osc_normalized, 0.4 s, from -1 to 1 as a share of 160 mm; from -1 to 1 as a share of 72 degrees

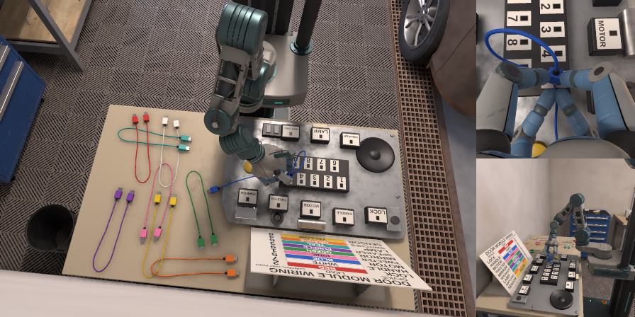R 466 123 80, 2 59 -81, 70 -59 -41, 15, tips 0 -24 157, 21 0 155, 0 11 151, -11 0 151. Base. Camera 830 6 1074, -38 -3 -93, -11 99 1

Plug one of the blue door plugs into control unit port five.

[0.016, 0.020, -0.002, 0.000, 0.000, 0.000, 1.00, 0.000, 0.020, -0.010, 0.000, 0.000, 0.002, 0.000, 0.000, 0.000, 0.000, 0.000, 0.000, 0.000, 0.000, 0.000]
